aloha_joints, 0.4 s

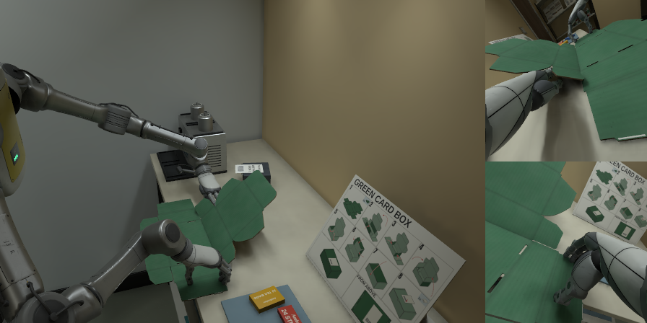R joints 15 41 -46 109 7 -62 70, 570 -219 839, 3 17 -99, 99 -12 1, 74, tips 11 2 134, 25 94 136, 5 90 134, -11 97 131. L joints 50 34 -59 50 120 -54 -79, 681 181 796, -3 -23 -97, -23 95 -22, 40, tips 30 -105 101, 29 -155 105, 5 -166 110, -19 -156 105. Torso joints 841. Base. Camera 377 -1119 1651, 29 85 -43, 95 -32 -1
[0.873, 0.587, -1.027, 0.874, 2.093, -0.939, -1.382, 0.38, 0.030, -0.105, 0.101, 0.029, -0.155, 0.105, 0.005, -0.166, 0.110, -0.019, -0.156, 0.105, 0.254, 0.712, -0.806, 1.906, 0.130, -1.083, 1.219, 0.71, 0.011, 0.002, 0.134, 0.025, 0.094, 0.136, 0.005, 0.090, 0.134, -0.011, 0.097, 0.131, 0.841, 0.000, 0.000, 0.000]

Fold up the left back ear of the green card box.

[0.880, 0.570, -1.021, 0.838, 2.094, -0.954, -1.395, 0.38, 0.031, -0.105, 0.101, 0.029, -0.155, 0.105, 0.005, -0.166, 0.110, -0.019, -0.156, 0.106, 0.262, 0.703, -0.830, 1.837, 0.119, -1.011, 1.224, 0.55, 0.011, 0.015, 0.135, 0.024, 0.091, 0.135, 0.007, 0.094, 0.135, -0.011, 0.097, 0.131, 0.840, 0.000, 0.000, 0.000]
